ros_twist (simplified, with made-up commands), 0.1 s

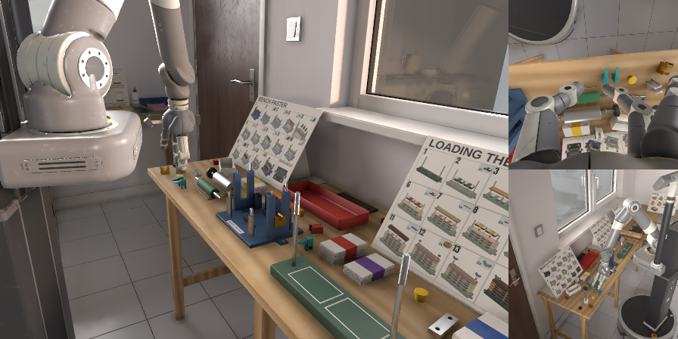R 253 407 108, -2 9 -100, -17 98 9, 33, tips 0 -29 176, 30 125 157, 0 27 178, -30 122 159. Base. Camera 236 -723 463, 21 92 -32, 98 -22 2

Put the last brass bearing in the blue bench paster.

twist: {linear: {x: -0.062, y: 0.233, z: -0.042}, angular: {x: 0.00, y: 0.00, z: 0.00}}
gripper: {position: 0.033}
thumb: {thumb_x: 0.000, thumb_y: 0.000, thumb_z: 0.000}
index: {index_x: 0.000, index_y: 0.000, index_z: 0.000}
middle: {middle_x: 0.000, middle_y: 0.000, middle_z: 0.000}
ring: {ring_x: 0.000, ring_y: 0.000, ring_z: 0.000}
cmd_vel: {linear: {x: 0.000, y: 0.000}, angular: {z: 0.00}}
